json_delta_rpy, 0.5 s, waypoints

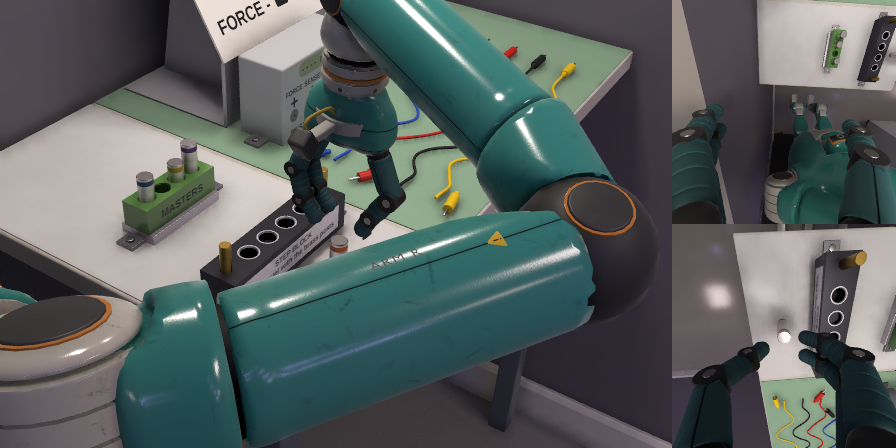R 480 -155 98, 1 6 -100, 0 100 6, 32, tips 0 -25 145, 12 24 146, -12 24 147. L 366 243 366, 0 0 -100, 0 -100 0, 126, tips 0 75 145, 12 -74 147, -12 -74 147. Camera -134 -535 612, 68 43 -59, 55 -83 3

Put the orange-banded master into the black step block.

{"right": {"position": {"x": -0.2, "y": -0.8, "z": -32.8}, "rotation": {"roll": 0.0, "pitch": 0.1, "yaw": 0.0}, "grip": 0.13, "thumb": {"thumb_x": 0.0, "thumb_y": 3.2, "thumb_z": 0.4}, "index": {"index_x": 0.0, "index_y": -3.5, "index_z": 0.6}, "middle": {"middle_x": 0.0, "middle_y": -3.5, "middle_z": 0.6}}, "left": {"position": {"x": 0.3, "y": -0.2, "z": -0.2}}}
